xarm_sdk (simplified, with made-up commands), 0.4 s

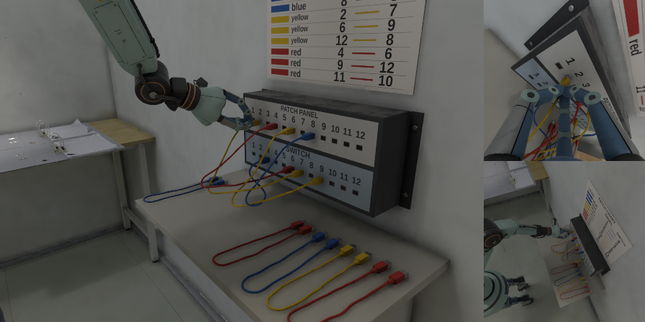R 643 158 215, 88 -13 -45, 9 -89 45, 0, tips 0 -9 146, 3 3 146, -9 6 146. Base. Camera 126 -531 414, 55 76 -34, 80 -59 -3
arm.set_servo_cartesian([643.3, 158.2, 214.5, 134.9, -50.5, 43.9])
arm.set_gripper_position(0)
arm.move_thumb(0.0, -9.1, 146.4)
arm.move_index(2.8, 2.5, 146.1)
arm.move_middle(-9.3, 5.5, 146.1)
base.move(0.0, 0.0, 0.0)

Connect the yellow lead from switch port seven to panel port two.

arm.set_servo_cartesian([657.1, 158.2, 216.5, 134.8, -50.4, 43.9])
arm.move_thumb(0.0, -3.0, 143.3)
arm.move_index(-5.9, -2.8, 141.0)
arm.move_middle(-1.4, 0.9, 141.9)
base.move(-0.1, 0.0, 0.0)
